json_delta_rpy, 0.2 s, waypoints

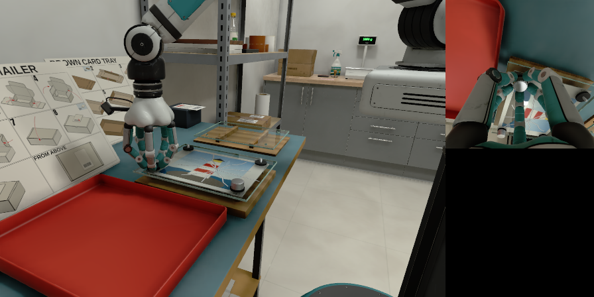R 555 385 62, 0 0 -100, -53 -85 0, 25, tips 0 -20 147, 21 -7 147, 13 17 147, -12 16 147, -20 -6 147. Base. Camera 116 820 315, 48 -81 -34, -86 -51 3

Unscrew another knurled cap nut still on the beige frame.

{"arm": {"position": {"x": 0.1, "y": 0.3, "z": 0.1}, "rotation": {"roll": 0.0, "pitch": 0.0, "yaw": 0.5}, "grip": 0.13, "thumb": {"thumb_x": 0.0, "thumb_y": 1.0, "thumb_z": -1.0}, "index": {"index_x": -2.3, "index_y": 0.1, "index_z": 0.0}, "middle": {"middle_x": -3.0, "middle_y": -3.0, "middle_z": -2.0}, "ring": {"ring_x": 2.0, "ring_y": -3.0, "ring_z": -2.0}, "little": {"little_x": 3.0, "little_y": 1.0, "little_z": -1.0}}, "base": {"forward": -0.3, "left": 0.1, "turn_left": 0.0}}
